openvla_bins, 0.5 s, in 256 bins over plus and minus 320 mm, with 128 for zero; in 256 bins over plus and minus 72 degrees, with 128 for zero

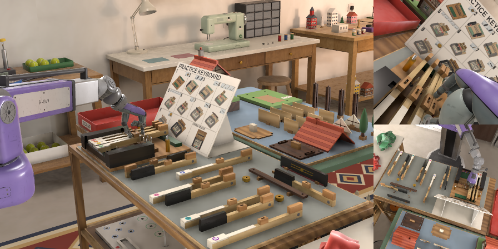R -189 31 1969, 8 95 29, 84 -23 50, 16, tips 15 23 122, 15 75 123, 7 33 78, -8 29 71, -17 31 62. Base. Camera 714, -4 -95 -31

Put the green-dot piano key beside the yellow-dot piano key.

129 121 123 128 128 128 62 128 128 128 128 128 128 128 129 131 128 129 129 128 128 130 128 128 128
